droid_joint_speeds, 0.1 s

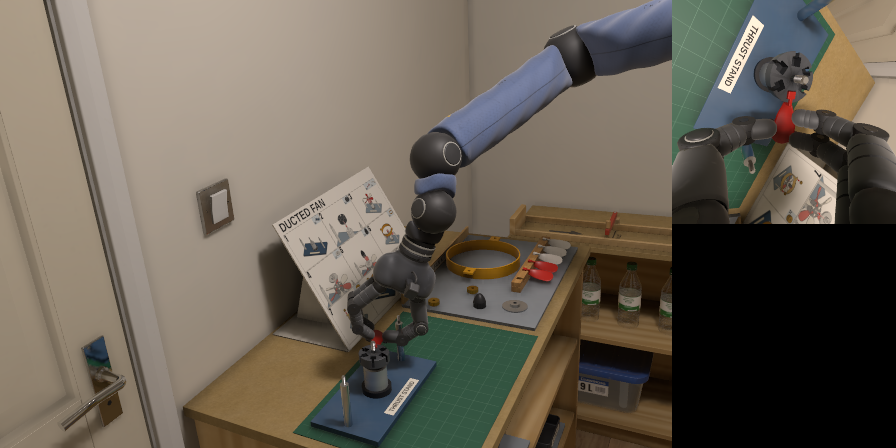R joints 72 43 -97 108 -51 -33 119, 774 -129 87, 40 19 -90, 83 35 44, 15, tips 0 -20 158, 15 18 160, -15 17 160. Torso joints 921. Base. Camera 359 820 705, 42 -84 -35, -91 -41 -10

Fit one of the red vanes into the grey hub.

[0.00, 0.00, 0.00, 0.02, 0.00, -0.01, 0.01, 0.91, 0.000, -0.020, 0.010, 0.000, 0.010, 0.000, 0.000, 0.021, 0.010, 0.000, 0.000, 0.000, 0.00]
